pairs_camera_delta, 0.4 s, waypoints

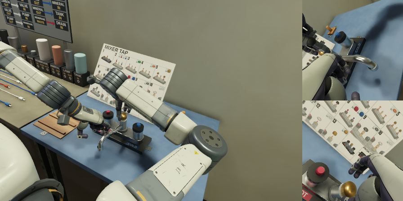R -116 54 735, -12 84 53, 35 -47 81, 49, tips 14 13 124, 24 77 125, 6 77 125, -10 40 61, -22 40 55. L -219 139 667, -12 84 53, -91 13 -40, 27, tips 16 -18 107, 16 -76 108, 6 -44 74, -10 -41 66, -22 -39 59. Base. Camera 576, 12 -84 -53

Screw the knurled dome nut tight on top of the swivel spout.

R: position x=-1 y=-20 z=+30 rotation rx=+1.2 ry=-7.4 rz=-4.7 grip=-3 thumb thumb_x=+1 thumb_y=+4 thumb_z=+0 index index_x=+0 index_y=+0 index_z=+0 middle middle_x=+0 middle_y=+1 middle_z=+0 ring ring_x=+0 ring_y=+0 ring_z=+2 little little_x=+0 little_y=-1 little_z=+4 | L: position x=+0 y=+0 z=+0 grip=-1 thumb thumb_x=+0 thumb_y=+1 thumb_z=+0 index index_x=+0 index_y=+0 index_z=+0 middle middle_x=+0 middle_y=+0 middle_z=+0 ring ring_x=+0 ring_y=+0 ring_z=+0 little little_x=+1 little_y=-1 little_z=+0 | base forward=+0 left=+0 turn_left=+0.0
